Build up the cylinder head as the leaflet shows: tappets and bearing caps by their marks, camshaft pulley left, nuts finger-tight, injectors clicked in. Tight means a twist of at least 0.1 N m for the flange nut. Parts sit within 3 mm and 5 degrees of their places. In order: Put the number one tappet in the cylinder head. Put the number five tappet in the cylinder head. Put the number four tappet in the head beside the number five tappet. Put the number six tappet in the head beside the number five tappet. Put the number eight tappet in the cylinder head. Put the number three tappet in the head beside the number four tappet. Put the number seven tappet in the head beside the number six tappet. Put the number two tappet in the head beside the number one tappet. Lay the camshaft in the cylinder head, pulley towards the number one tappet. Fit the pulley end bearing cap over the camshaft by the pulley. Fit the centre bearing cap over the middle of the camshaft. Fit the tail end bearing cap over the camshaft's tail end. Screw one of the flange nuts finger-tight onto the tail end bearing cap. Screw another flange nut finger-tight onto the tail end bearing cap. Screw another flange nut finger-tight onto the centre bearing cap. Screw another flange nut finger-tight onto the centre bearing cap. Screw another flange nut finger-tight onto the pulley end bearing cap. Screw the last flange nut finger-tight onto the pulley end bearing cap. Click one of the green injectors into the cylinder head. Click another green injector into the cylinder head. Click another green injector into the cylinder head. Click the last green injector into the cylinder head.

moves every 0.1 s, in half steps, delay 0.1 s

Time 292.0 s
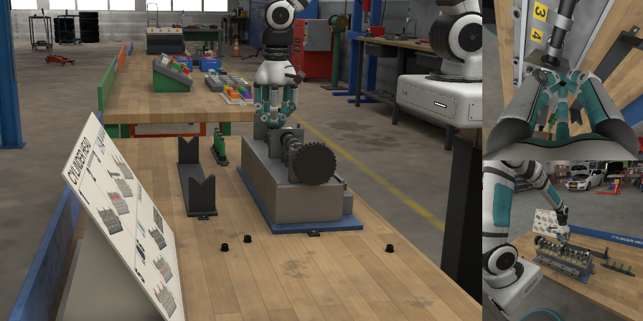C515 R524569594500600500414500551008t500487647i512497646m507510646r494509646l489497647e599437603

R503498501500608500500
R503498501500608500500
R503498501500608500500
R503498501501610502500r507486491l520501488
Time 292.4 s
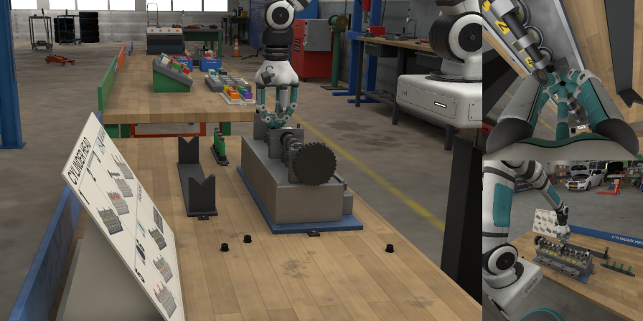C515 R524569594500600500477500597008t500487647i512497647m507510646r494509646l489497647e598437603

R503498501501610502500
R503498501500608500500
R501498502498608501500
R501498502500608500500t500514491i481502488m492487491
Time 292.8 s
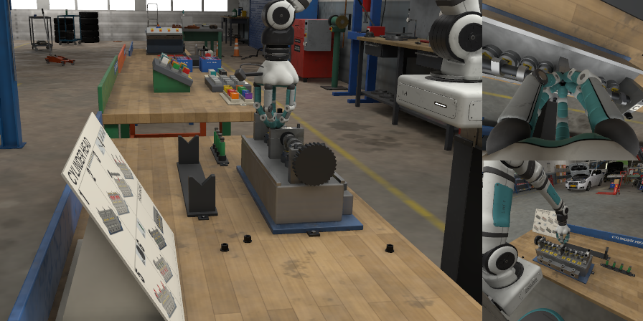C515 R524569594500600500545500589008t500487647i513496647m507510646r493509646l489497647e599437603

R501498502500608500500
R501498502500588500500
R501498502500546500500
R501498502500514500500
